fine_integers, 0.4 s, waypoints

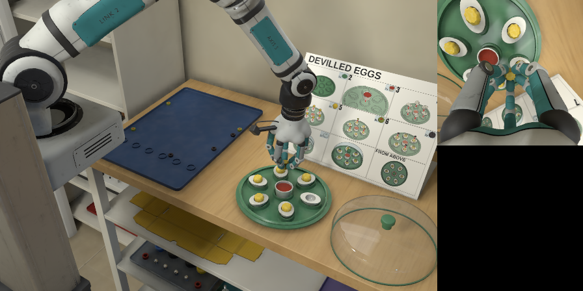R 517 -317 83, -2 8 -100, 100 -7 -3, 19, tips 0 -18 147, 17 -5 147, 10 14 147, -10 15 147, -16 -5 147. Base. Camera -402 -757 867, 66 47 -58, 56 -83 -4
51672,-31746,8279,-22450,-20946,-582,1918,0,-1755,14652,1650,-511,14664,1035,1402,14711,-1019,1458,14668,-1632,-533,14699,0,0,0

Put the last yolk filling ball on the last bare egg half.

48151,-40405,7852,-22496,-20983,-462,417,0,-1380,14466,1073,-332,14376,738,990,14462,-666,1006,14384,-1132,-234,14499,-22,-30,3
